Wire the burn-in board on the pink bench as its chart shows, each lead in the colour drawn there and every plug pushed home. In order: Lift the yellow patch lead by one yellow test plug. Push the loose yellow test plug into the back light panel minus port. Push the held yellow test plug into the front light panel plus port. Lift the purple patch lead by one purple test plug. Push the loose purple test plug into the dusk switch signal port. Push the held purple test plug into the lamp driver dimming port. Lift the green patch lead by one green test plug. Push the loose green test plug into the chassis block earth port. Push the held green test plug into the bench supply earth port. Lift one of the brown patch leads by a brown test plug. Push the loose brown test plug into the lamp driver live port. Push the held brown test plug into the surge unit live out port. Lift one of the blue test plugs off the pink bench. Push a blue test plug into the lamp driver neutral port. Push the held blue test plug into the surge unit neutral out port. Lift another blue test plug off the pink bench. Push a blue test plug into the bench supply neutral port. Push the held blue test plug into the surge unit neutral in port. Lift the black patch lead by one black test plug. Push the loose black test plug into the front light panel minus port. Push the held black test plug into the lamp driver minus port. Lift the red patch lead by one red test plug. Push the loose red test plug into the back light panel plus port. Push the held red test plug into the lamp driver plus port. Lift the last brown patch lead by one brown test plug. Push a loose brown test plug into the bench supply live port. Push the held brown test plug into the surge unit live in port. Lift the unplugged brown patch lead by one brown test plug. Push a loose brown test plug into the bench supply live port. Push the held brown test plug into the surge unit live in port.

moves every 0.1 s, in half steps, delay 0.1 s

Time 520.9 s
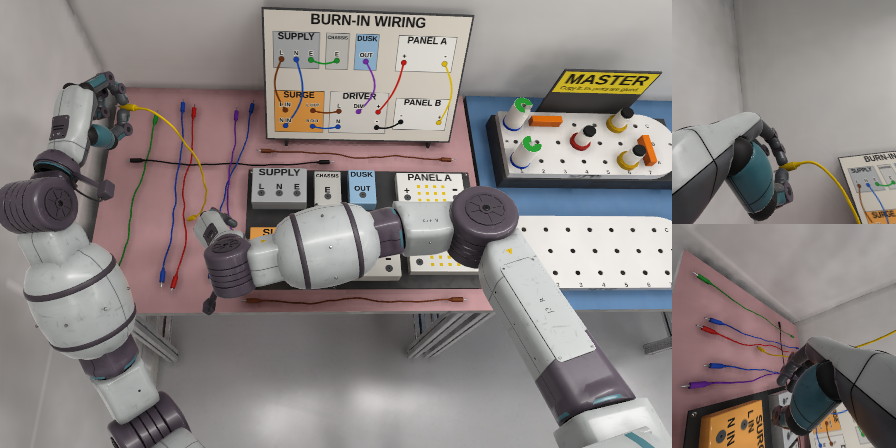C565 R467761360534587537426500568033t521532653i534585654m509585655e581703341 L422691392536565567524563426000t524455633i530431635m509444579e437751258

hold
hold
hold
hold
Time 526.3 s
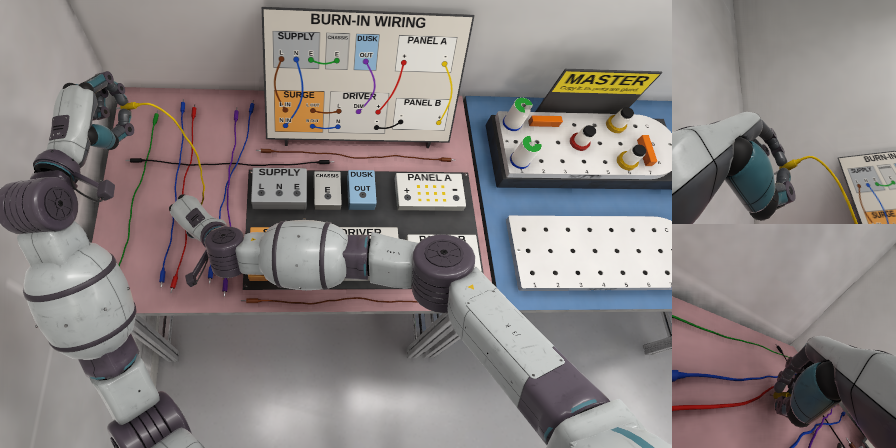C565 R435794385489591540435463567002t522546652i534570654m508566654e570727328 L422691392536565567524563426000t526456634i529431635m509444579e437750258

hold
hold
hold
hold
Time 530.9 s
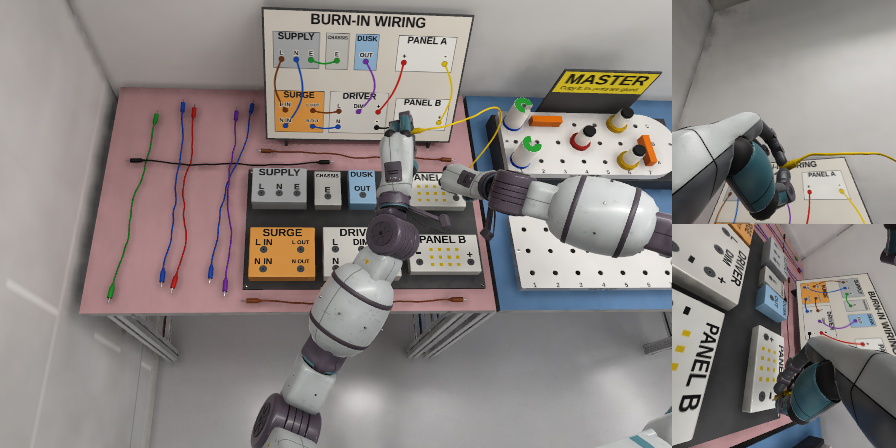C565 R604779402536587535418511557000t521547653i534568654m509565654e697687314 L558723407528540587533581452000t526456634i529431635m509444578e497778261

L500500500
hold
hold
R502498501494510511500
R505496504489520524500
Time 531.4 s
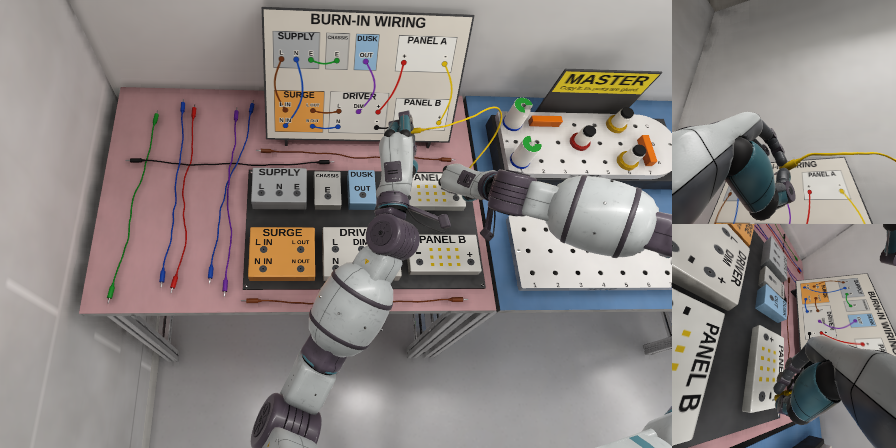C565 R604779402536587534419511557000t521547653i534568654m509565654e697687314 L558723407528540587533581452000t526456634i529431635m509444578e497778261

R511494506486528533500
R512496507485532539500
R509496503487528536500
R508498503490522528500
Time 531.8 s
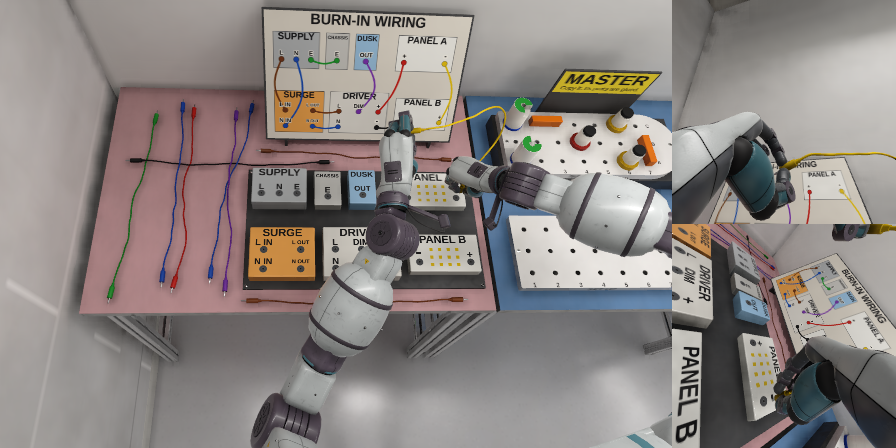C565 R605778402519596519431499572000t521547653i534568654m509565654e700688311 L558723407528540587533581452000t526456634i529431635m509444578e497778261

R503498503494512515500
hold
hold
R500500500500500500500
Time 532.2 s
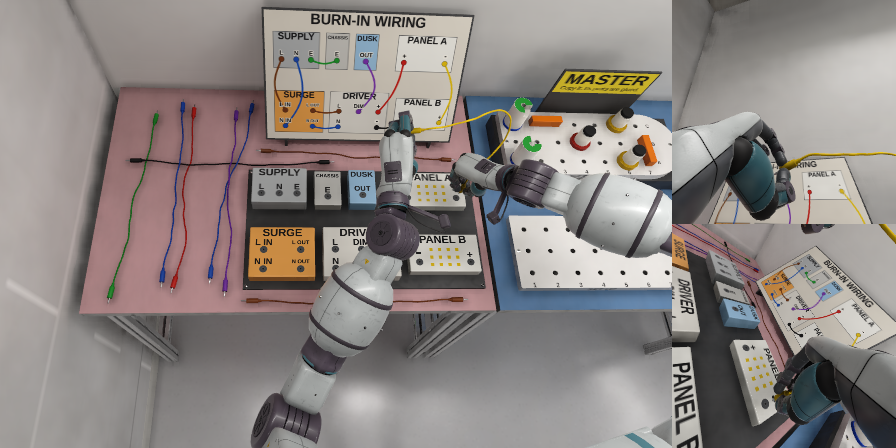C565 R605778403511598515436496577000t521547653i534568654m509565654e702689309 L558723407528540587533581452000t526456634i529431635m509444578e497778261

R501502498
R500512496
R500522494498500499500
R499524497
R499520502
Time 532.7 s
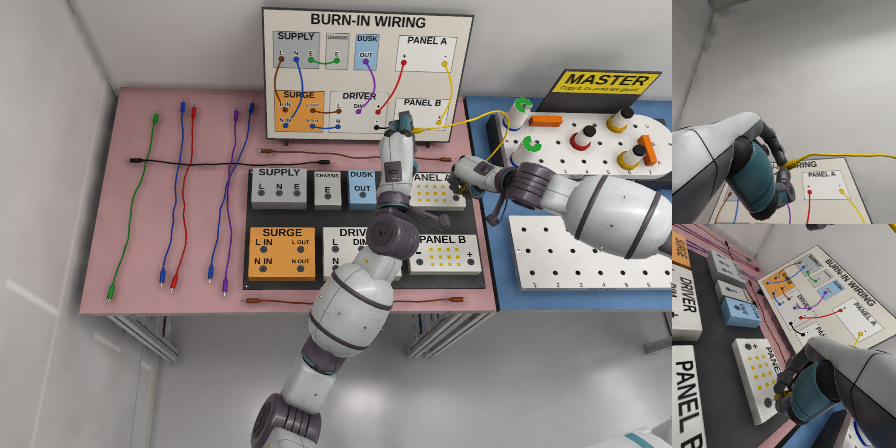C565 R605780402511598514436496577000t521547653i534568654m509565654e702690309 L558723407528540587533581452000t526456634i529431635m509444578e497778261

R499516504e493498506
R500512504e493498506
R500508504499500502500
R500514500
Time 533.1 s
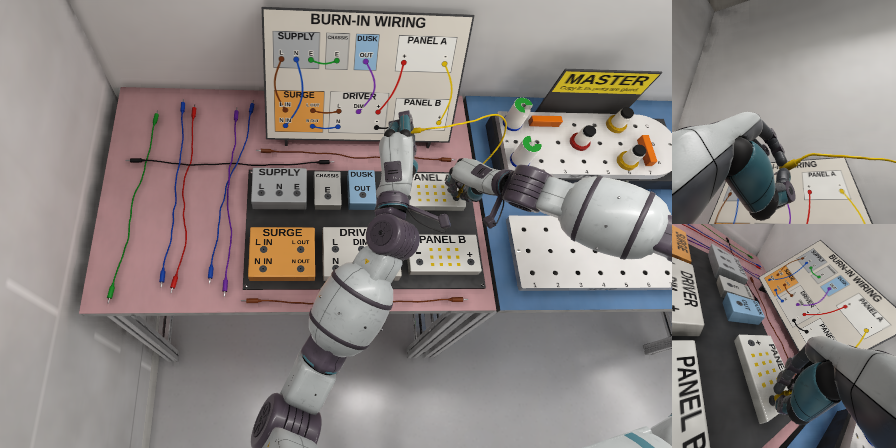C565 R605784403511598514436497577000t521547653i534568654m509565654e700690310 L558723408528540587533581452000t526456634i529431635m509444578e497778261

R500510500500500500500
hold
hold
R501510498t502510497i498493498m500496498
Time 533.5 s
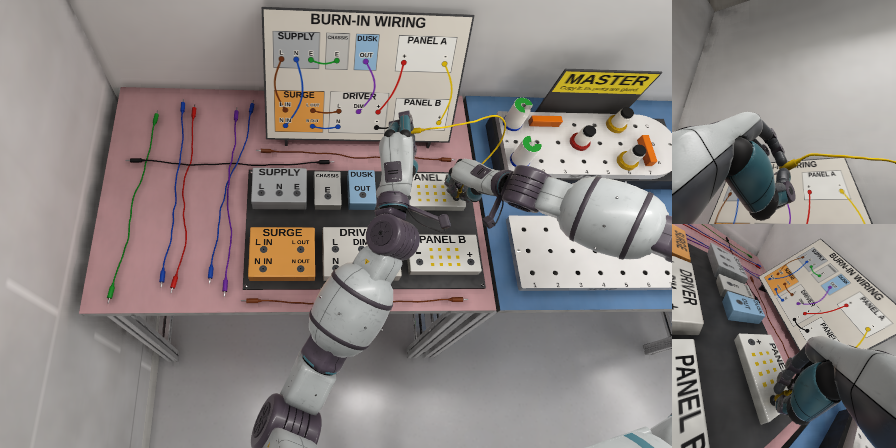C565 R605785403511598513436497577000t521547653i534568654m509565654e700691310 L558723407528540587533581452000t526456634i529431635m509444578e497778261

R501516498t502511497m500495498
R500522500t502512496i498492497
R502522501i498492497
R502526501
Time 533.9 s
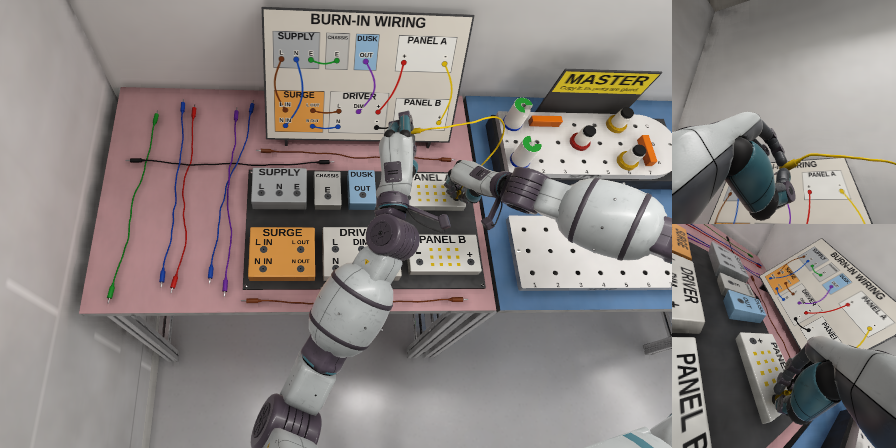C565 R605787403511598514436496577000t521547653i534568654m509564654e700692310 L558723407528540587533581452000t526456634i529431635m509444579e497778261

R502526501i499494498m499494497
R500520500
hold
hold
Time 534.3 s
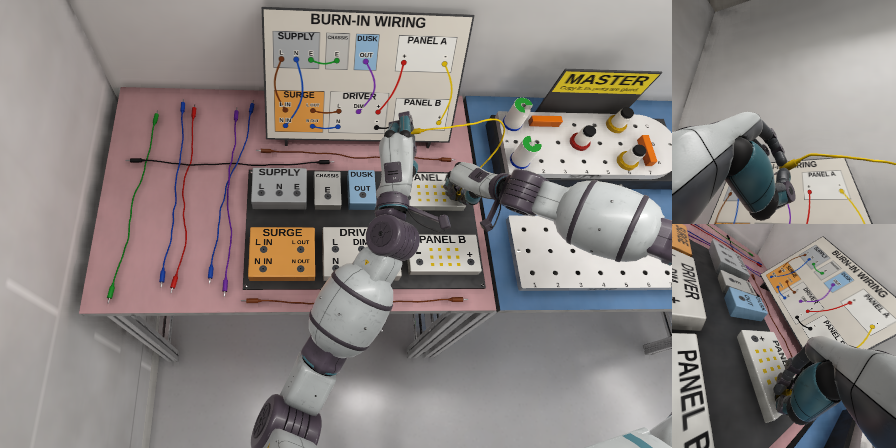C565 R605789403511598514436496577000t521547652i534567654m509562653e699693311 L558723407528540587533581452000t526456634i529431635m509444578e497778261

Rm500497498
R502512501t501506498i499499500m500502500
R502510501t501496500i500507500m500510501
R500506500t500489501i502515502m500513502
R499502502t500488501i501514501m500512501
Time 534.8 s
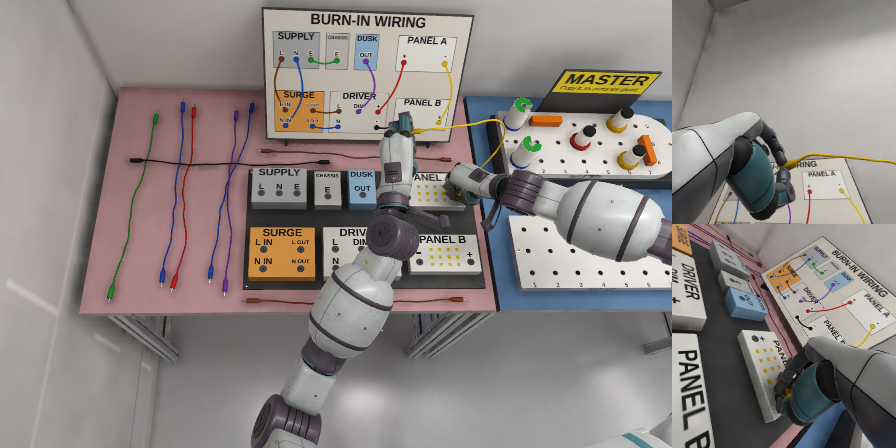C565 R605789402511598514436496577001t521546652i534569653m508566653e700693310 L558723407528540587533581452000t526456634i529431635m509444579e497778261

R501498503t500489501i500513501m501514501
R502496501t501493501i499509501m501507501
R500494500i499506501
R500492500t501500500i500499500
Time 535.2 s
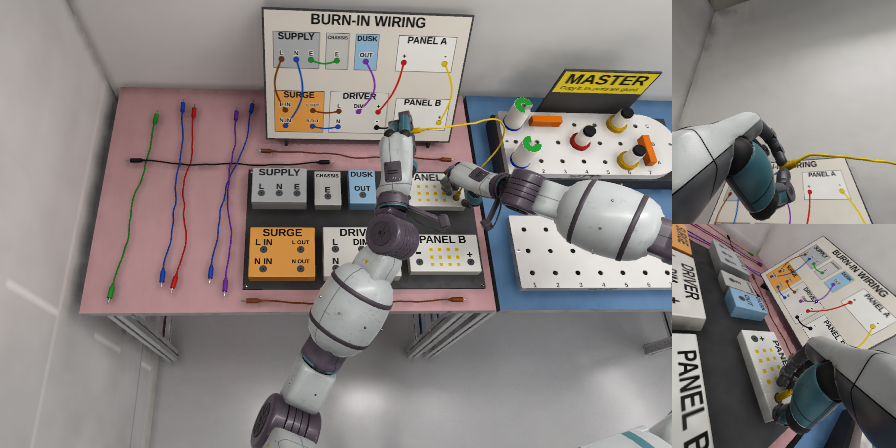C565 R605788403511598513436497577029t521533654i534583655m509581655e700693310 L558723408528540587533581452000t526456634i529431635m509444578e497778261

R500496500t500503500i500497500
Ri500496500
Ri500498500
Lt501489495i500511493
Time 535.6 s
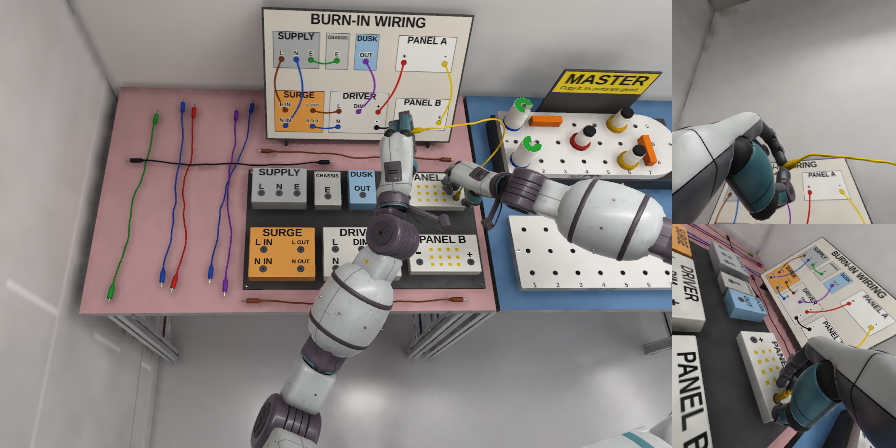C565 R605787403511598513436497577025t522535654i533581655m509581655e700692310 L558723407528540587533581452000t526456634i529431635m509444578e497778261

R498498499
R494482493
R488464485497502501500
R485440471492512505500
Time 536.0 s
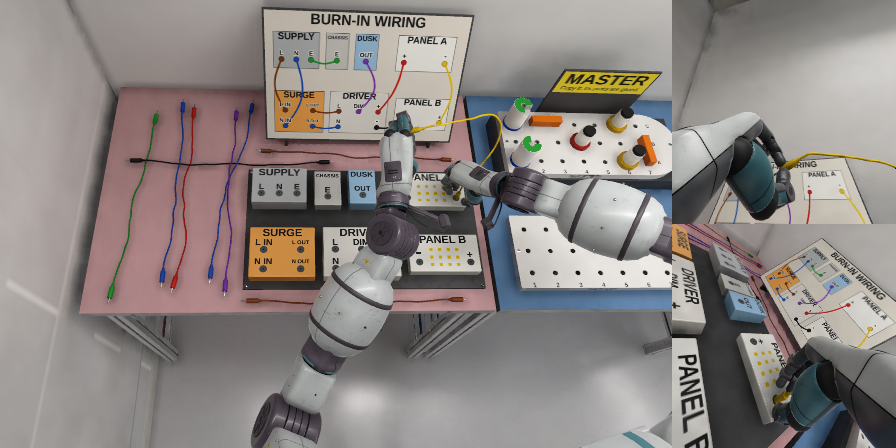C565 R604785402511598513436497577025t522536654i534580655m509581655e700692310 L558723408528540587533581452000t526456633i527431635m509444578e497778261

R486428458483526511500e515472488
R489422449475536514500e518470485
R492424448472542517500e518472485
R491424456470544519500
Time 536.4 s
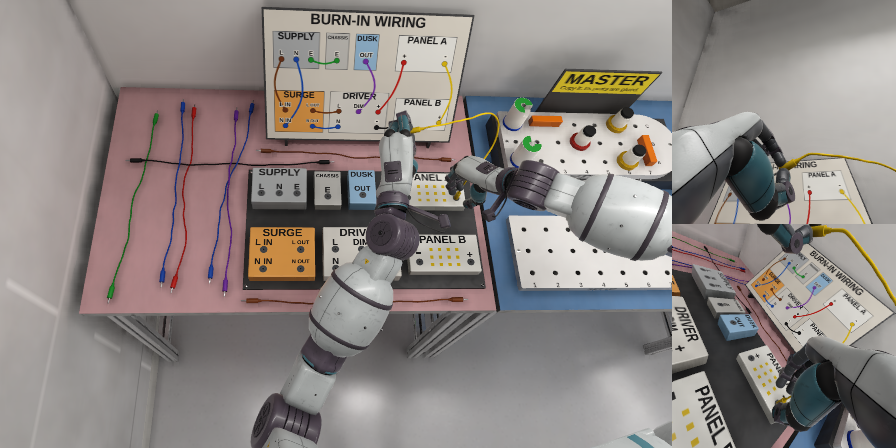C565 R601771393504600500452502588025t522536654i534580655m509581655e703687308 L558723407528540587533581452000t526456633i527431635m509444578e497778261

R486422469469544521500t500499500i500501500
R481416487469544520500t500498500i500502500m500501500
R475416499468544518500
R471414509468544518500
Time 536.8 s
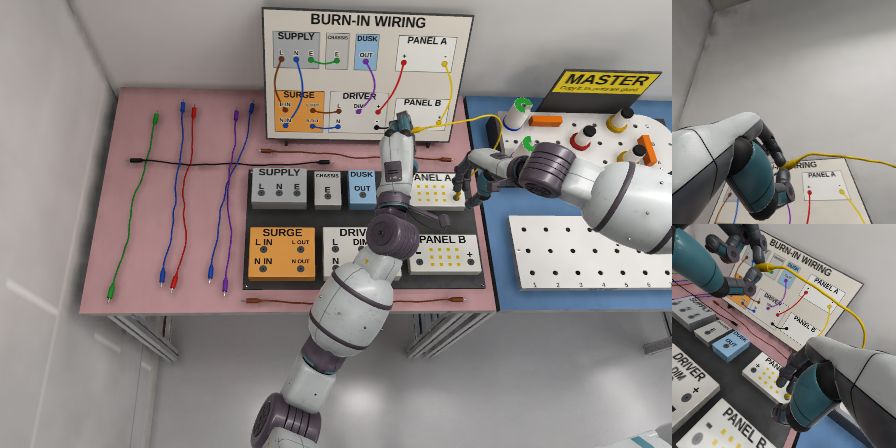C565 R598754387486597481480516597027t522534654i534582655m509581655e705683306 L558723407528540587533581452000t526456633i527431635m509444578e497778261

R469412514470544519500e478474526
R469410514469544520500e475472527
R467410513469544520500e476474525
R470414512470544519500e476480525
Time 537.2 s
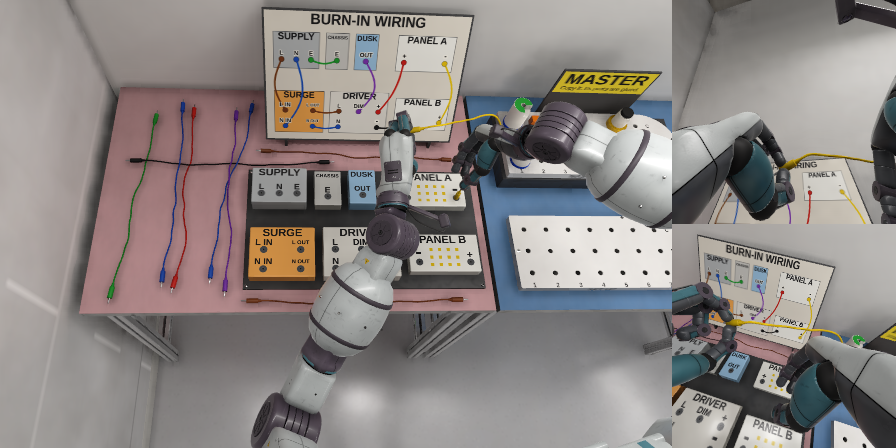C565 R590736389465588469507536593028t522534654i534582655m510582655e701678311 L558723408528540587533581452000t526456634i527431635m509444578e497778261

R468412512470544519500e476478523
R470414512470544519500
R467416513470544519500
R462426527472542517500
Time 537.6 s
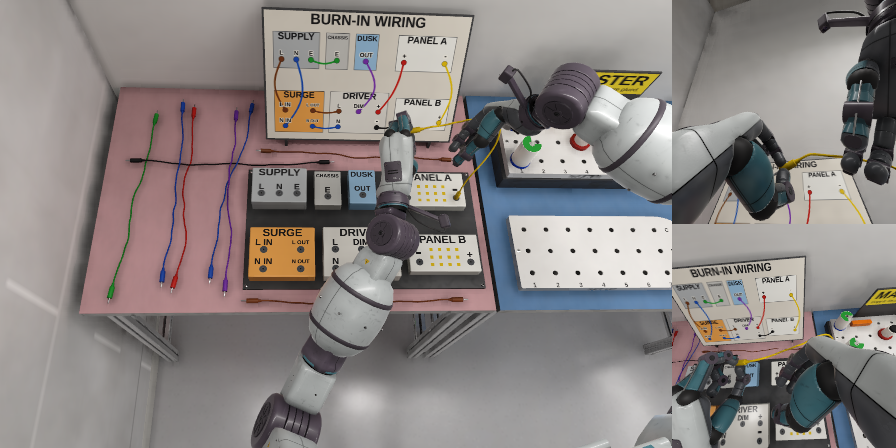C565 R583717391443575466528556578028t522534654i534582655m510582655e697674315 L558723407528540587533581452000t526456634i527431635m509444578e497778261

R455438545475536514500
R452464561483524511500e445486546
R453492568492512505500e443492545
R465506560e453498536
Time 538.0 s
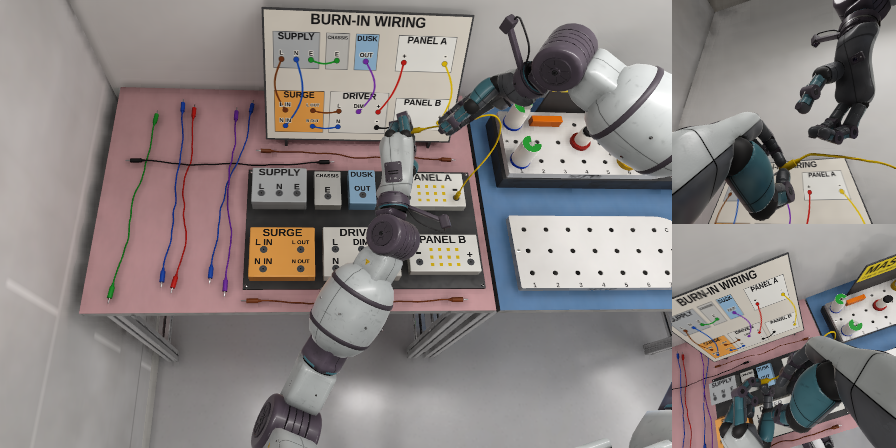C565 R574707401429564470537570561028t522534654i534582655m510582655e688671322 L558723407528540587533581452000t526456634i527431634m509444578e497778261

R476508542
R490504522
Lt500489495
hold
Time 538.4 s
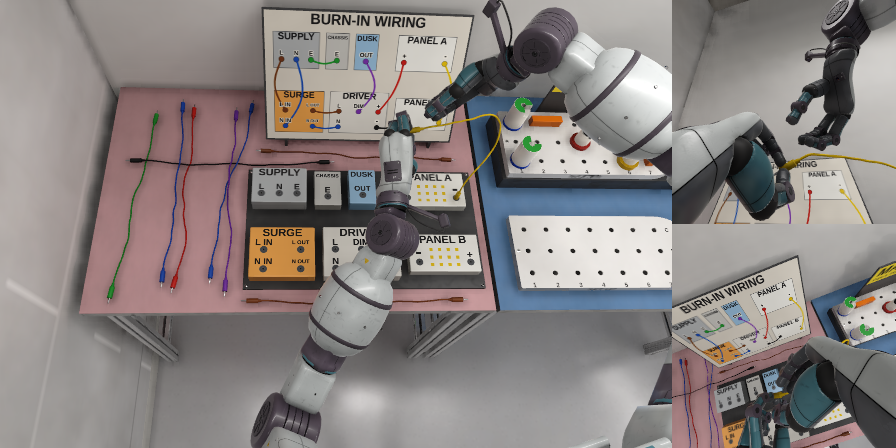C565 R569708409429564470538570560028t522534654i534582655m510582655e680671328 L558723408528540587533581452000t526456634i527431634m509444578e497778261

hold
hold
hold
R496514500
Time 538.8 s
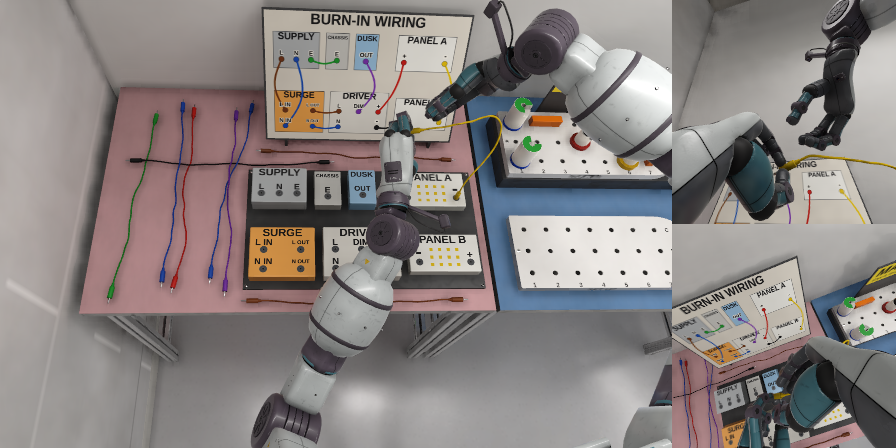C565 R569708408429564471538570560028t522534654i534582655m510582655e680671328 L558723407528540587533581452000t525456633i527431635m509444578e497778261

R491528501499498502500
R489542502
R487544501497498501500
R486540497
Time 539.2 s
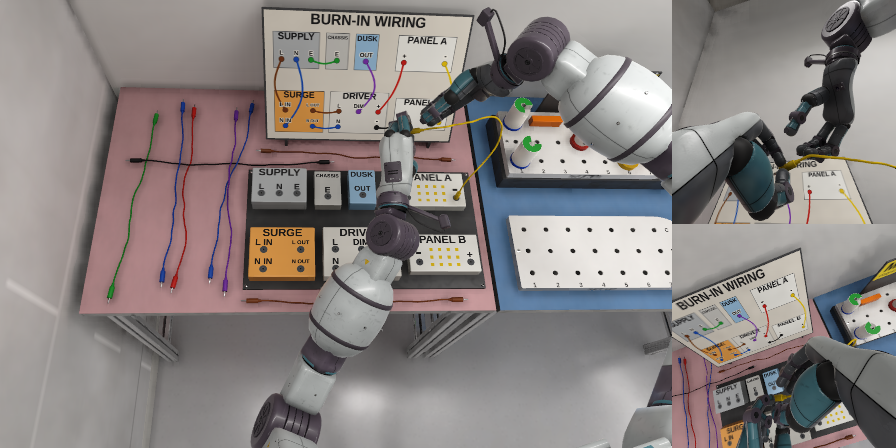C565 R568714408429563469537571560028t522534654i534582655m510582655e680673329 L558723407528540587533581452000t525456633i527431635m509444579e497778261

R484536492
R485528490
R485520490e500502500
R492512493
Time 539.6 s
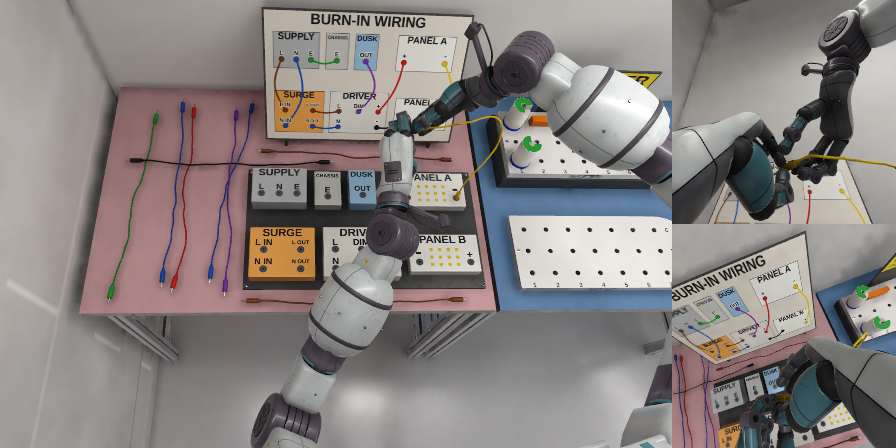C565 R565720407429563469536571560028t522534654i534582655m510582655e678676330 L558723407528540587533581452000t525455633i527431635m509444579e497778261

hold
R500500500
Rt500504500i500497500m500497500
Rt500507500i500494500m500494500
Ri500494500m500494500
